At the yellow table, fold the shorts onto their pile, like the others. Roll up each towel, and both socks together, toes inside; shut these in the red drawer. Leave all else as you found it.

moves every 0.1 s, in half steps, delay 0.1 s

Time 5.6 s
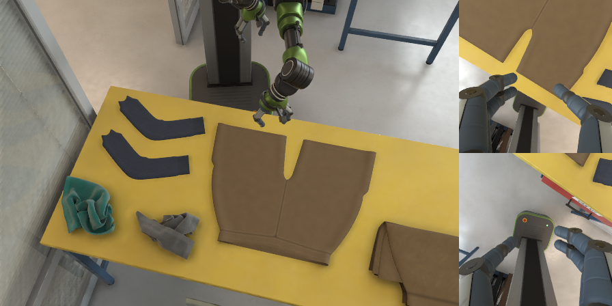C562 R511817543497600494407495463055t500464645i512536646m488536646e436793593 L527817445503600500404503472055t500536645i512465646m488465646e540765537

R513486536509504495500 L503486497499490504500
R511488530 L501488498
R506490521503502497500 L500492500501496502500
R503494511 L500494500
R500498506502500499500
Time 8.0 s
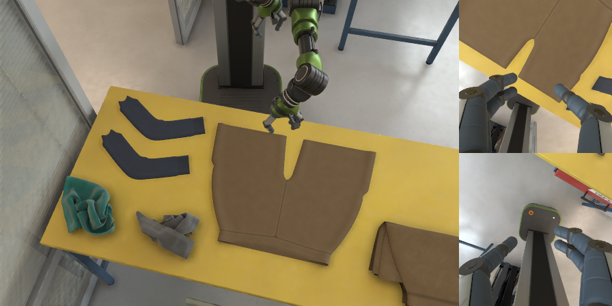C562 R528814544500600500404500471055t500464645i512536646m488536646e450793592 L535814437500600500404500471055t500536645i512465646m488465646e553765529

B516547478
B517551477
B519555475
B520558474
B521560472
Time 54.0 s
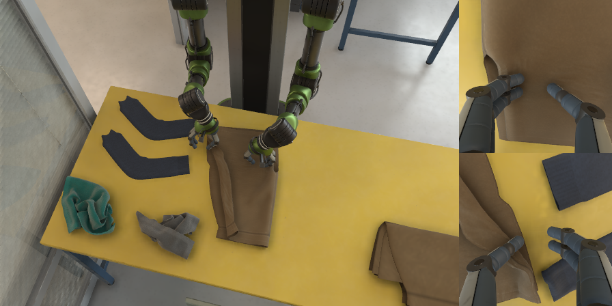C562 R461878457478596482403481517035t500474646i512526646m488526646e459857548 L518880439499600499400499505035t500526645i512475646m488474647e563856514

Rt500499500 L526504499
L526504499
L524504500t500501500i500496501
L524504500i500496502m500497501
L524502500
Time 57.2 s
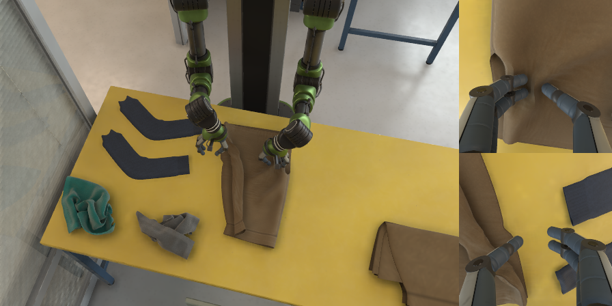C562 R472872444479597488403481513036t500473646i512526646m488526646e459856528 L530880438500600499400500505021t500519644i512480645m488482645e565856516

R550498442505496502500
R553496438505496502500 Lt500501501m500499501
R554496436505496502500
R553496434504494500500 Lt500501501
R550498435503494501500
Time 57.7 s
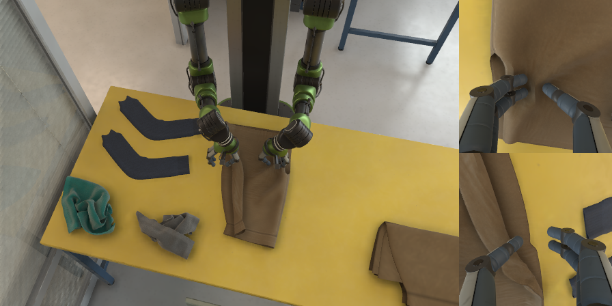C562 R481871433478597492403479510036t500473646i512526646m488526646e462854516 L530880438500600499400500505022t500520645i512480646m488482646e565856516

R547498439503496501500
R540498444503498501500
R534498449
R526500455500498500500
R519504460
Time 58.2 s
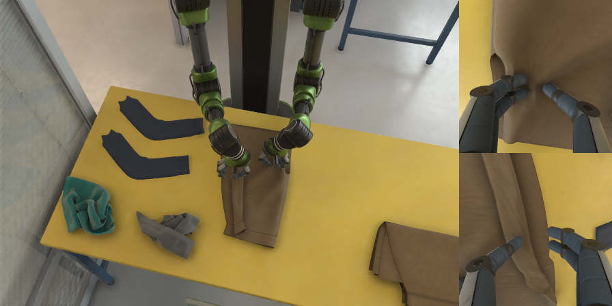C562 R491871420477597494403478507036t500473646i512526646m488526646e468848501 L530880438500600500400500505022t500520645i512480646m488482646e565856516

R515508466
R513514470
R512516473
R508518479
R505518482
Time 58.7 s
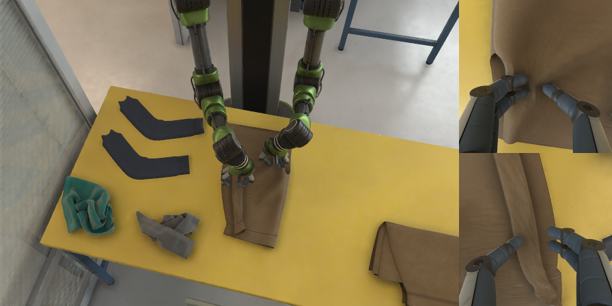C562 R494874413477597493403478506036t500473646i512526646m488526646e469846497 L530880438499600499400500505022t500520645i512480646m488482646e565856516

R502516486
R500512491
R499508494
R499504498
hold
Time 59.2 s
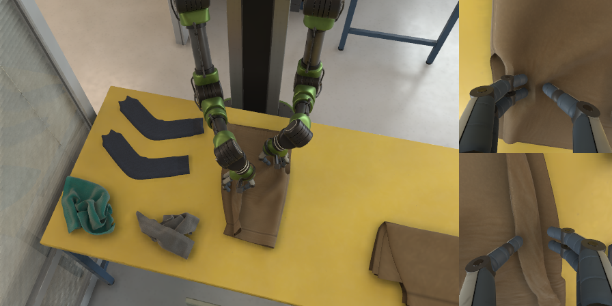C562 R494877411478597493403478507036t500473646i512526646m488526646e470845496 L530880438499600500400500505022t500520645i512480646m488482646e565856516

hold
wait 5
R501502502
R499506503
R498508501
R498506501
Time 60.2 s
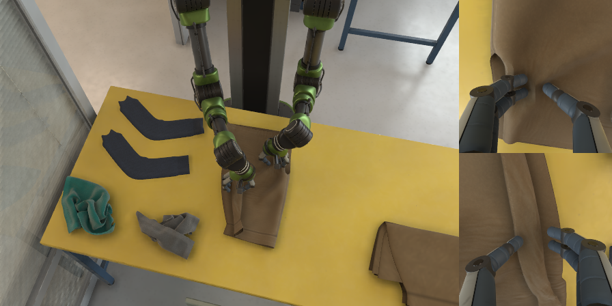C562 R494878411478597493403478507036t500473646i512526646m488526646e469845496 L530880438499600499400500505022t500520645i512480646m488482646e565856516

hold
R495502503
R487500501
R479498503
R477498502
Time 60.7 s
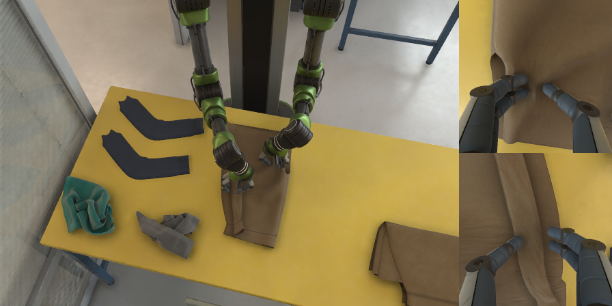C562 R493878411478597493403478507036t500473646i512526646m488526646e469846496 L530880438499600499400499505022t500520645i512480646m488482646e565856516

R475498503
R475496503
R475496503t500501499
R474496501
R474498501
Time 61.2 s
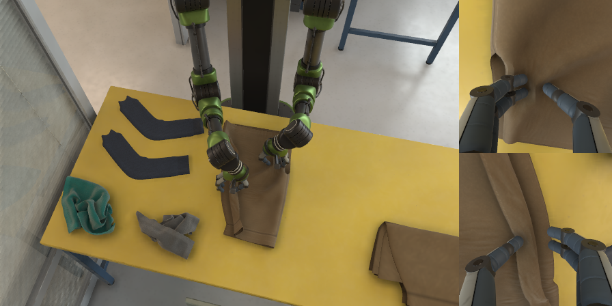C562 R488878411478597493403478506036t500473645i512526646m488526646e467846497 L530880438499600499400499505022t500520645i512480646m488482646e565856516

R474500501
R475502503t500500501
R475502503
R473502504
R473502504
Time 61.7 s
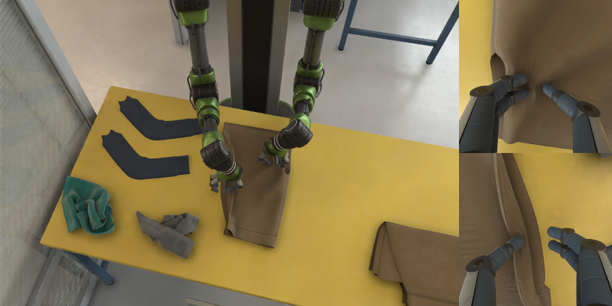C562 R482878411478597493403478507035t500473646i512526646m488526646e465846497 L530880438499600499400499505022t500520645i512480646m488482646e565856516

R475500503
R477496502t500499500
R475494503
R475496503
R475498503
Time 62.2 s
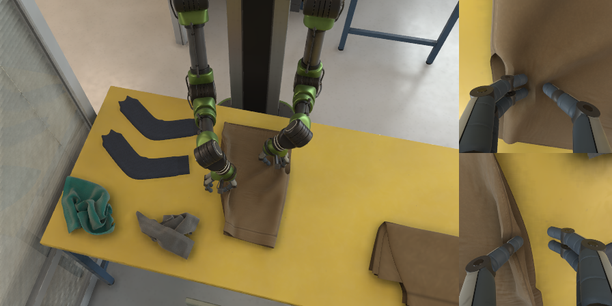C562 R477878411478597493403478507036t500472646i512526646m488526646e463847498 L530880438499600500400499505022t500520645i512480646m488482646e565856516

R474500501
R474500501
R474502501
R481500502
R487500501
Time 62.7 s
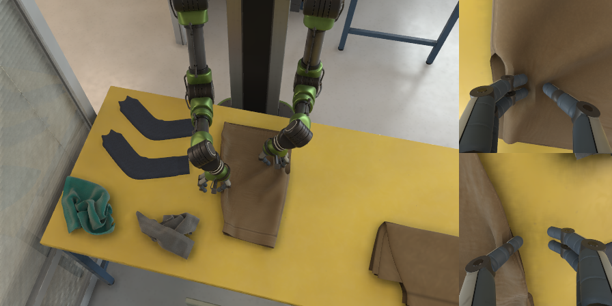C562 R472878411478597493403478506036t500473646i512526646m488526646e462847498 L530880438499600500400500505022t500520645i512480646m488482646e565856516

hold
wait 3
R501498502
R501492502e501492497 L501496502e499494498
R501482502e501482497 L501486502e499484498
R501470502e501470497 L501472502e499470498
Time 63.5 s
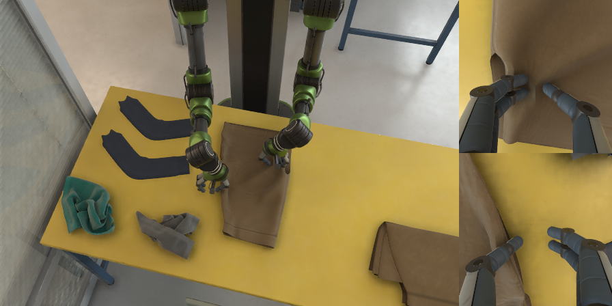C562 R471878411478597493403478507036t500473646i512526646m488526646e461847498 L530880438500600500400500505022t500520645i512480646m488482646e565856516

R501458502e501458497 L499458503e498458496
R501446502e500450496 L499446503t500505500i500497500m500494500e497450495
R499434503e499444494 L499436503t500507500i500495500m500493500e498446492
R499434503e499444494 L498434501e498444492
R499440503e500444496 L500438500e499444494
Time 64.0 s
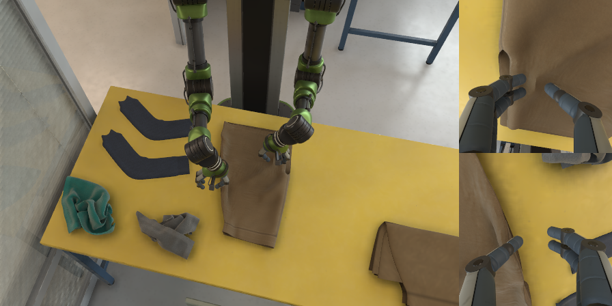C562 R471869411478597493403478507036t500473646i512526646m488526646e461839498 L530872438499600500400499505030t500524645i512477646m488477646e565848516

R501444502e501444497 L500444500e498446496
R501444502e501444497 L501446502e498446496
R501446502e501446497 L501448502e499446498
R499446503e501446497 L499446503e499446498
R499448503e499446498 L499448503e499446498
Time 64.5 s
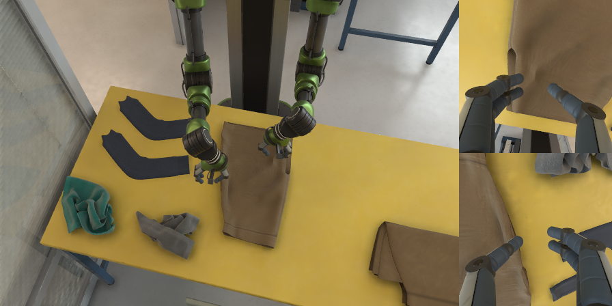C562 R471856411478597493403478507036t500473646i512526646m488526646e461825497 L530858438499600500400499505036t500527645i512474646m488475646e565834515

R499446503e501446497 L499446503e498446496
R501448502e501446497 L501448502e498446496
R501446502e501446497 L501446502e498446496
R501448502e501446497 L501448502e499446498
R501448502e501446497 L501446502e499446498
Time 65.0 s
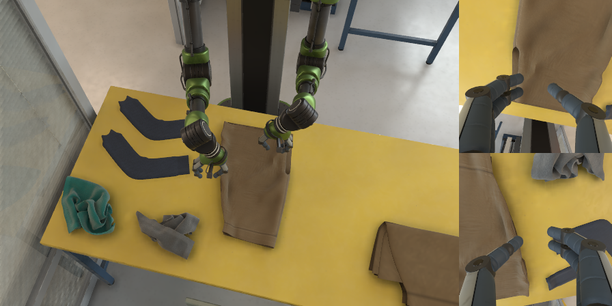C562 R471846411478597493403478507036t500473646i512526646m488526646e461816497 L530848438499600500400499505036t500527645i512474646m488475646e565825515

R499444503e501446497 L499444503e498446496
R499446503e501446497 L499446503e498446496
R499446503e501446497 L499446503e498446496
R501448502e501446497 L501448502e499446498
R501446502e501446497 L501446502e498446496
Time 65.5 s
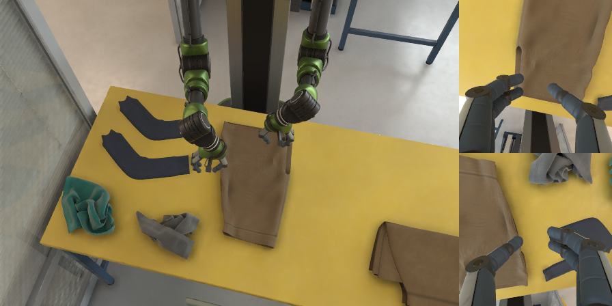C562 R471834411478597493403478507036t500473646i512526646m488526646e461803498 L530836438499600500400499505036t500527645i512474646m488475646e565812515

R501446502e501446497 L501448502e498446496
R499452503e499446498 L501452502e499446498
R499462503e500450500 L501462502e501450502
R499474503e500464500 L499474503e500464500
hold
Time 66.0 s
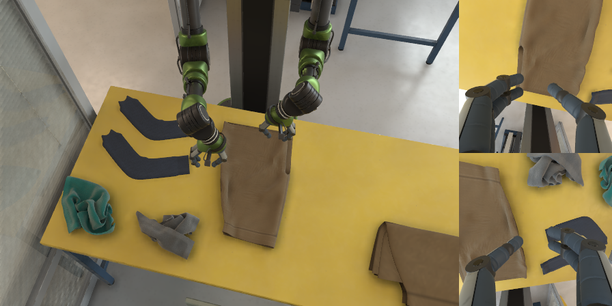C562 R471824411478597493403478507036t500473646i512526646m488526646e461793498 L530827438499600500400499505036t500527645i512474646m488475646e565802516

R501494502
hold
L501498502
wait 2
R501498502500498500500t500493500i500507500m500507500 L502498499499502498500t500507500i500493500m500493500
R500498500499494503500t500489500i500512500m500511500 L503500497497506497500t500512500i500488500m500488500
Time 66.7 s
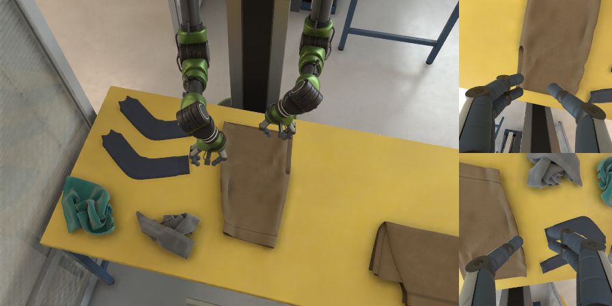C562 R471823411478597493403478507037t500472646i512526646m488526646e461792498 L530826438499600500400499505036t500527645i512474646m488474646e565801516

R500498500497492503500m500510500 L506502493493510494500
R500498500497488503500 L508504490490512493500
R502500499497486503500 L510504489489514494500
R502500499497484503500 L511504486486518493500
R503500497495482504500 L512506483486520493500
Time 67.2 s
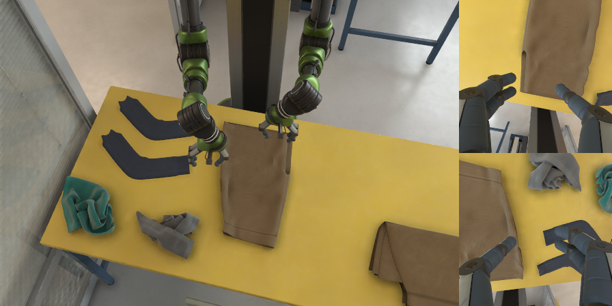C562 R471823410476597490403476501058t500462646i512537646m488537646e461792498 L532827436503600495401503512059t500539645i512463646m488463646e565801515

R503500497495480504500 L513506481485524491500
R505502496495476504500 L512508479484526490500
R505504496495474504500 L511508477482528489500
R505504496495472504500 L511510475482530489500
R507506497494472505500 L512510473483532488500
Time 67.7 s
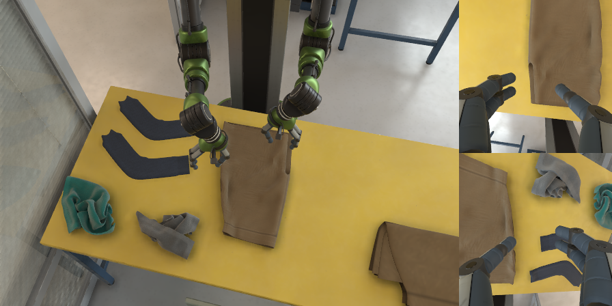C562 R472824409476595483405473485058t500462646i512537646m488537646e462792498 L535829430508598482405513530059t500539645i512463646m488463646e565801515

R509506496494470507500 L511510471483536488500
R509508496496468506500 L509512472483538486500
R510510498498468505500 L507514472483540488500
R510512498497468503500 L505516473485538487500
R513514499497468503500 L505516472488538488500
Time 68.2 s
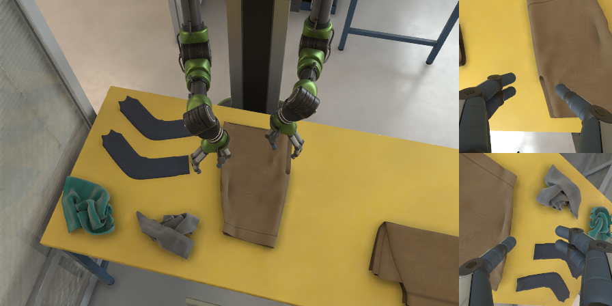C562 R474826407477594475412468465058t500462646i512537646m488537646e463792498 L537831424510594468418526551059t500539645i512463646m488463646e564801513

R513516499497470503500 L502516475490538487500
R513518500499470503500 L500516476491538489500
R512518501499470503500 L499518478493536490500
R512520503501472502500 L499520478493536490500
R512520503501472502500 L498522481496536491500
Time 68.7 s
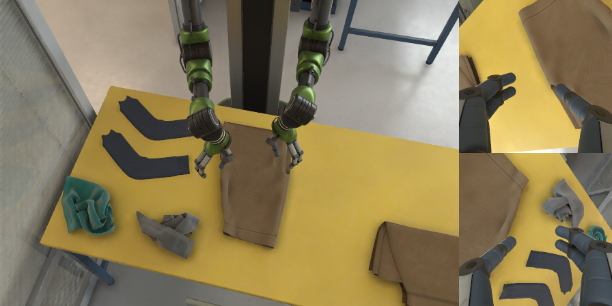C562 R476829407480593469421466449058t500462646i512537646m488537646e463792499 L537835418508591460435535567059t500539645i512463646m488463646e564800510

R513522505501474502500 L497522484496534491500
R513524505500474500500 L495524485498534492500
R512524508502474499500 L496524486498532492500
R512526508504474498500 L494524487499532494500
R513528509504476500500 L495526489501532493500
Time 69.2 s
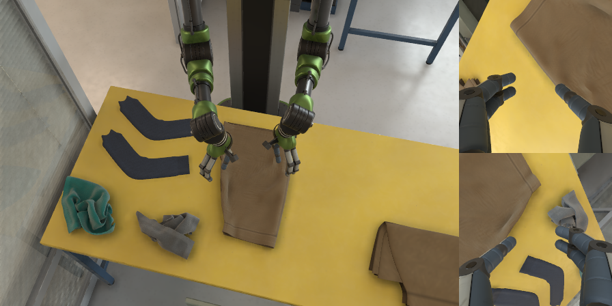C562 R479834407486593466433466434058t500462646i512537646m488537646e464793499 L536840414503590456456540580059t500539645i512463646m488463646e563799507

R513528509504478500500 L493526490504530494500
R512528512504478500500 L494528492504530494500
R510528513504478498500 L495528494505528496500
R509530516505478497500 L496528495505526496500
R510532517505480497500 L495528498507526497500
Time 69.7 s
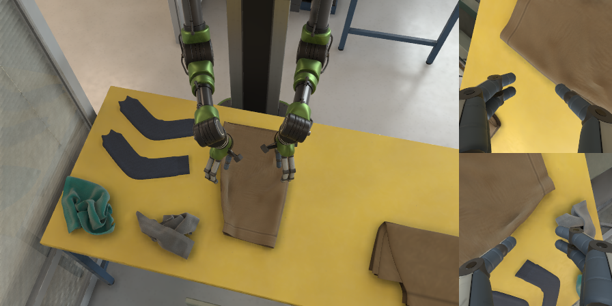C562 R482841409492594467445469423058t500462646i512537646m488537646e464792499 L535846412497591458477540589059t500539645i512463646m488463646e562798503

R510532517506480499500 L495530498507524497500
R510532517506482499500 L495530498507524497500
R508534518508482498500 L496530500507522497500
R509534520507484497500 L496530502509522496500
R508534523507484497500 L495528503510520498500
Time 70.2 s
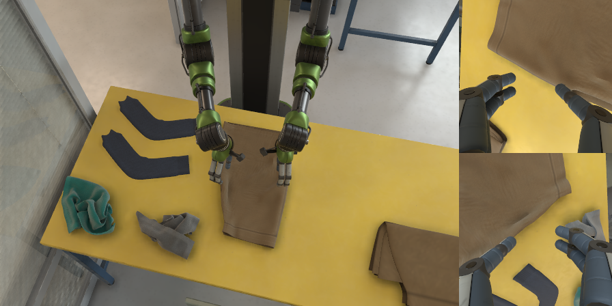C562 R484848412497596471456473414058t500462646i512537646m488537646e465792499 L534853411492593464494536593059t500539645i512463646m488463646e561797499

R506534523508486498500 L495528504510520498500
R505534526510486498500 L498528505510518498500
R505534526510486498500 L498528505512516497500
R505536526510486498500 L499528507512514497500
R504536529510488498500 L500528509513514499500
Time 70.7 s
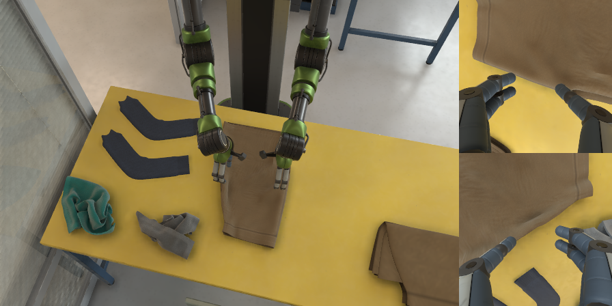C562 R485855417502597477465479409058t500462646i512537646m488537646e465793499 L533859412490596472508529596059t500539645i512463646m488463646e559795494

R504536529510490498500 L500526509513512499500
R503536531512490497500 L501526511513512499500
R502534532512490497500 L501524511513510499500
R502534532512492497500 L501524513513510499500
R500534533510492498500 L502524514514508498500
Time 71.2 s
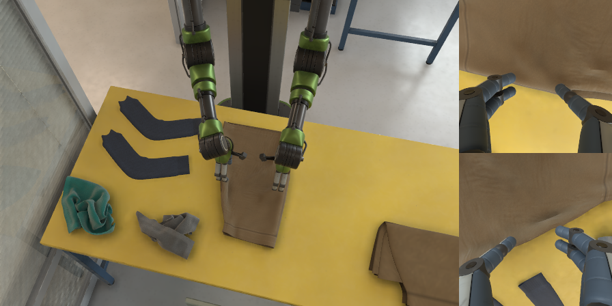C562 R486863423505599485473487405058t500462646i512537646m488537646e465792499 L533865413489598482517519597059t500539645i512463646m488463646e558792489

R500534533511492499500 L502522514514506496500
R500534533513494499500 L502522514514504496500
R499532531513496499500 L502520514512504497500
R500528524510496498500 L504520514513502499500
R500526515 L503520512511502499500
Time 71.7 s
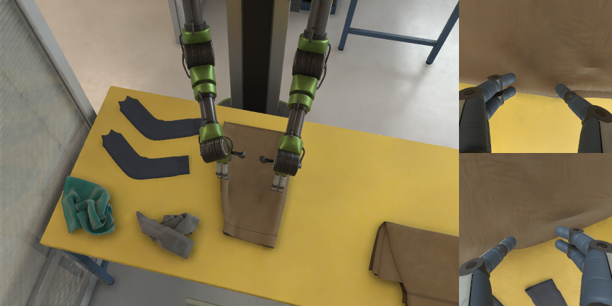C562 R486871430507600495478497403058t500462646i512537646m488537646e465792498 L534871416490599493522509597059t500539645i512463646m488463646e556789483

R501522506504498498500 L502520508508500498500
R500520500 L502520508508500498500
R500516496502500499500 L501520506
R500514496 L500518504504500498500
R500512496502502499500 L501516506504500498500
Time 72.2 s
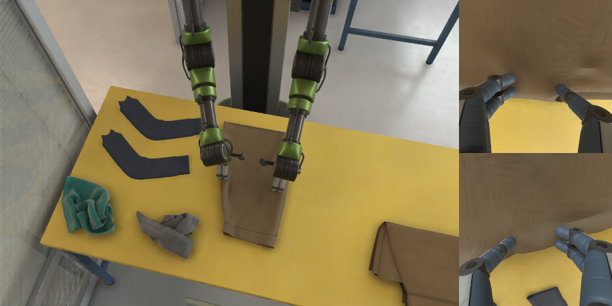C562 R486876431508600498479499402058t500462646i512537646m488537646e465790495 L534875418491600500522502598059t500539645i512463646m488463646e555786478

R501510497 L502512504
R499510498 L503510505504500498500
R499508498 L503508505
R500506500 L500506504
R500504500 L500504504502500499500
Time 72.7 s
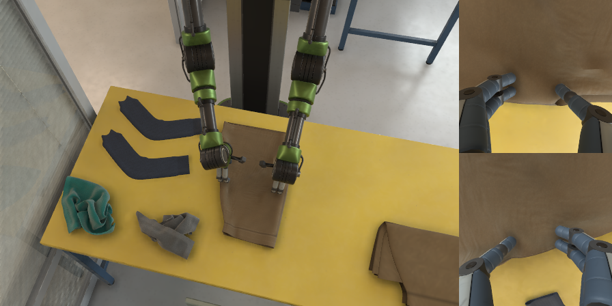C562 R486878430508600498478500402058t500462646i512537646m488537646e466789493 L534878418492600502522500598059t500539645i512463646m488463646e554784476

L500502504
R499500503
hold
hold
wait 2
R500498504
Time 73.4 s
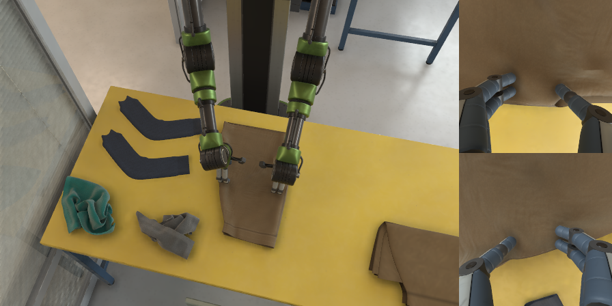C562 R486879430508600498478500402058t500462646i512537646m488537646e466789492 L534879419492600503522499598059t500539645i512463646m488463646e554783474

hold
hold
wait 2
R501502502 L501502502
R501506502 L501506502
R501508502 L499510503
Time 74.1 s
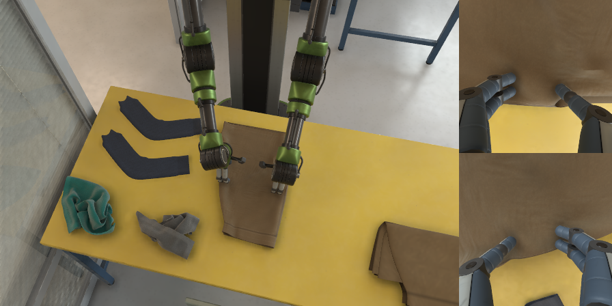C562 R486879430508600498478500402058t500462646i512537646m488537646e466789492 L534879419492600503522499598059t500539645i512463646m488463646e554783474

R501508502 L499510503
R501508502 L500508504
L500508504m500499501
R502504504m500501501 L500506504m500498501
R501502502t500499500i500500501 L500504504
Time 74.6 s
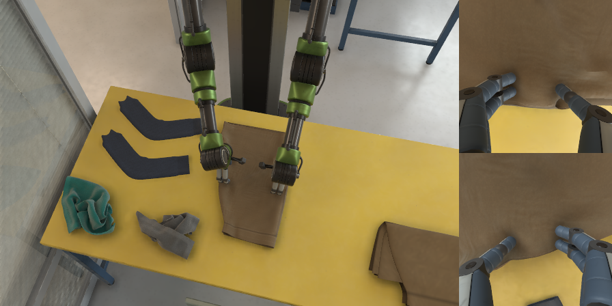C562 R486880430508600498478500402058t500462646i512537646m488537646e466788491 L534880418492600502522500598059t500539645i512463646m488463646e553781472

R501504502502502499500
Ri500500501 Li500499501
L503502505m500497502
Ri500501500
Rm500502501
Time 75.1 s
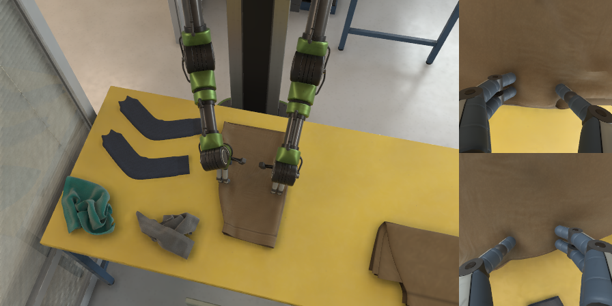C562 R486880430508600498477500403059t500461646i512537647m488537646e466788491 L534880418492600502522500598059t500539645i512463647m488463646e553782472

L500504504t500499500m500497501
hold
Lt500499501m500496501
Ri500501500
Rt500505500i500495500m500495500 Lt500495500i500505499m500504500
R499502503 Lm500505500
Rt500505500i500495500 Lt500495500i500505500
R500504504t500505500i500495500m500495500 L503502505t500495500i500505500m500505500
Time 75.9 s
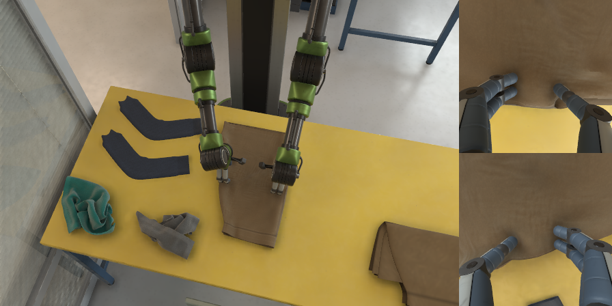C562 R486880429508600498477500403052t500465646i512534647m488534646e466788491 L534880418492600502522500598052t500535646i512466646m488465646e553782472

Rt500505500i500495500m500495500 Lt500495500i500505500m500505500
Rt500505500i500495500 Lt500495500i500505500
Rt500505500i500494500m500495501 L502504508t500494500i500505500m500505500
R500502504t500505500i500494500 L501504506i500505500
Rt500505500i500494500m500495500 Lt500494499i500505500m500505500
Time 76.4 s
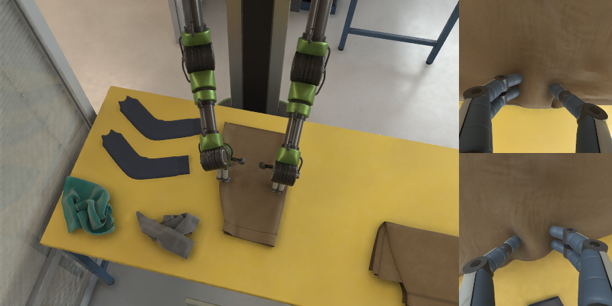C562 R486880430509600498477500403043t500470646i512529647m488530646e466788491 L534880418492600502522500598042t500530646i512472647m488469646e554782473

R500504504t500505500i500494500m500495500 Lt500494499i500505500
Rt500505500i500494500m500495500 Li500505500m500504501
Rt500506500i500494500m500495500 Lt500495500i500505500m500504501
Rt500506500i500494500m500495500 Li500505500m500504501
Rt500506499i500494499m500495500 Lt500496500i500505500m500505500
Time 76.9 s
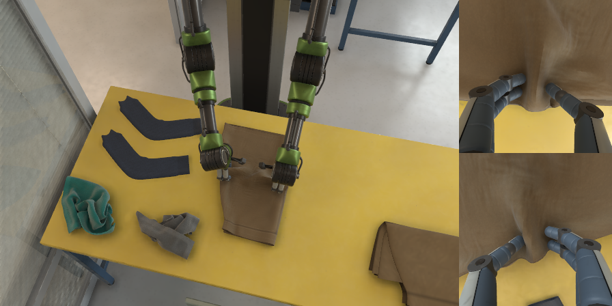C562 R486880430509600498477500403030t500476646i512522647m488525646e466788491 L534880418492600502522500598031t500523645i512478647m488473646e553782472

Rt500506499i500493499 Lt500495500i500506500m500505500
R499504503t500506500m500496501 Lt500495500i500506500m500505500
Ri500495500m500496500 Lt500495500i500506499m500504500
Rt500505500i500495500m500495500 Lt500495500i500506499m500504500
Rt500506500i500495500m500495500 Lt500495500i500506500m500504501
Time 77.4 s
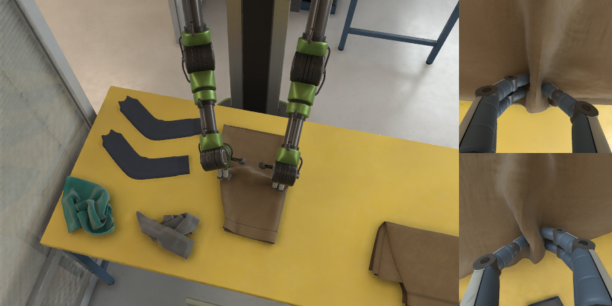C562 R486880430509600498477500403018t500482646i512515647m488520647e466788491 L534880418492600502522499598020t500518646i512484647m488479646e553782472

Rt500506500i500494500m500495500 Lt500495500i500506500
Rt500506500i500494500m500495500 Lt500494500i500506500m500504501
Rt500500499i500494499m500495500 Lt500494499i500507499m500505500
R499504503i500493499m500495500 Lt500498499i500508499m500505500
Ri500492499m500495500 Li500508499m500505500
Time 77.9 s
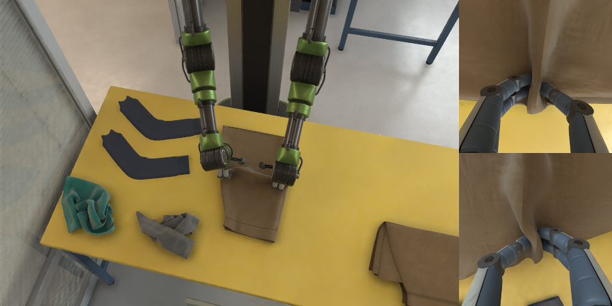C562 R486880430509600498477500403010t500485646i512510647m488514647e466788491 L534880418492600502522499598011t500514646i512489648m488484647e553781472

Rm500495500 Li500503499m500505500
Ri500493499m500495500 L503504507m500505500
Rt500501500i500498499m500494500 Lm500505500
Rt500501500m500494500 Lt500498500i500501499m500505500
Rt500501500m500494500 Lm500506499
